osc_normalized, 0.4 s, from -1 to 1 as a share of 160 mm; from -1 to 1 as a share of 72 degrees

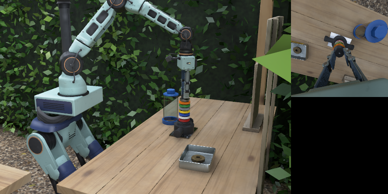R 536 187 963, 0 0 -100, -49 87 0, 30. Base. Camera 877 -1241 1344, -34 90 -26, 93 35 -1

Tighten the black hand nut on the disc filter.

[0.000, 0.000, -0.001, -0.002, -0.001, -0.115, 1.00, 0.000, 0.000, 0.000]
